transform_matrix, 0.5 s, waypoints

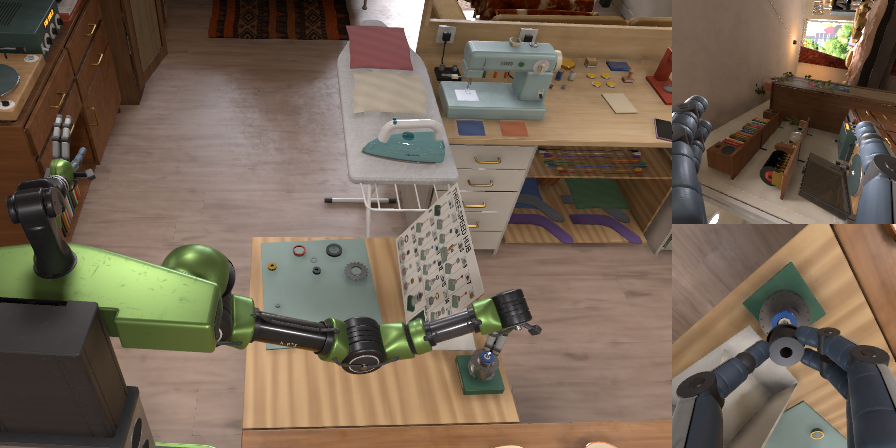R 252 -911 923, 0 0 -100, -90 45 0, 22, tips 0 -20 145, 12 18 147, -12 21 147. L 643 220 1176, 95 0 32, 32 0 -95, 126, tips 0 75 145, 12 -74 147, -12 -74 147. Base. Camera -622 -440 2203, 70 -3 -71, 3 -100 7
right matrix: -0.446 -0.895 0.001 0.252 -0.895 0.446 0.000 -0.911 -0.001 -0.001 -1.000 0.923; gripper: 0.022; thumb: 0.000 -0.020 0.145; index: 0.012 0.018 0.147; middle: -0.012 0.021 0.147
left matrix: -0.001 0.320 0.947 0.643 -1.000 0.000 -0.001 0.220 -0.001 -0.947 0.320 1.176; gripper: 0.126; thumb: 0.000 0.075 0.145; index: 0.012 -0.074 0.147; middle: -0.012 -0.074 0.147
base: 0.000 0.000 0.000

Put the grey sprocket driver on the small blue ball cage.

right matrix: -0.445 -0.895 0.001 0.252 -0.895 0.445 0.000 -0.911 0.000 -0.001 -1.000 0.891; gripper: 0.008; thumb: 0.000 -0.012 0.143; index: 0.012 0.012 0.144; middle: -0.012 0.013 0.144
left matrix: -0.001 0.320 0.947 0.642 -1.000 -0.001 -0.001 0.220 0.001 -0.947 0.320 1.176
